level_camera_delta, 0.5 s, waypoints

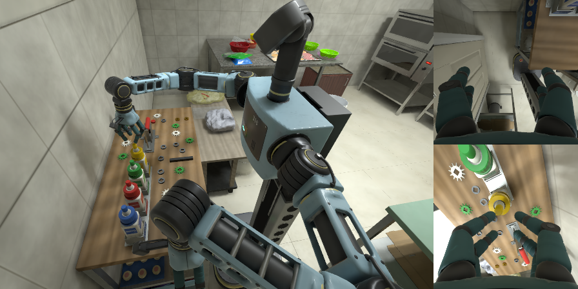R -334 550 650, -2 100 1, -98 -2 21, 30, tips 19 -24 132, 19 22 131, -19 21 131, -19 -22 131. L -40 488 155, 0 100 0, -19 0 98, 112, tips 19 66 131, 19 -66 131, -19 -66 131, -19 66 131. Base. Camera 1628, 3 66 75, 100 -5 0

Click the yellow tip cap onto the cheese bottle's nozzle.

R513526497500500500498t499501499i500500500m500500500r500500500 L499500500500500500500 B500500500
